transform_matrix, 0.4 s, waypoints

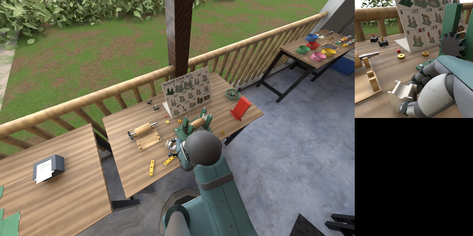R 38 539 807, -49 46 -74, 69 73 0, 28, tips 16 26 124, 21 68 125, 4 69 125. Base. Head 68 57. Camera -34 238 1627, 20 50 -84, 93 -37 0
matrix: -0.539 0.685 -0.490 0.038 0.508 0.728 0.460 0.539 0.672 -0.001 -0.740 0.807; gripper: 0.028; thumb: 0.016 0.026 0.124; index: 0.021 0.068 0.125; middle: 0.004 0.069 0.125
base: 0.000 0.000 0.000
head: 1.193 1.000

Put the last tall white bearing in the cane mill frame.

matrix: -0.539 0.685 -0.491 0.038 0.507 0.729 0.460 0.538 0.673 -0.001 -0.740 0.807; gripper: 0.011; thumb: 0.016 0.036 0.122; index: 0.021 0.062 0.123; middle: 0.004 0.065 0.124
